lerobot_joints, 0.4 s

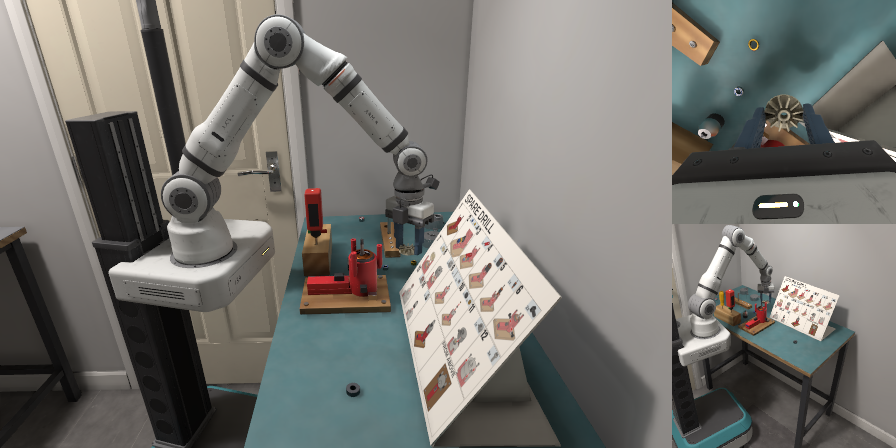R joints -15 33 107 0 40 -45, 560 135 99, 1 0 -100, 87 -49 1, 47. Torso joints 535. Camera 667 -790 564, -28 88 -39, 96 28 -5
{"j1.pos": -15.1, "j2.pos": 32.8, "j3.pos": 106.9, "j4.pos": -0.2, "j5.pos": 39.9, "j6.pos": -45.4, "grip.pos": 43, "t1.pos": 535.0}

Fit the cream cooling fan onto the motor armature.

{"j1.pos": -10.9, "j2.pos": 19.3, "j3.pos": 115.8, "j4.pos": -0.5, "j5.pos": 45.0, "j6.pos": -24.8, "grip.pos": 35, "t1.pos": 534.9}
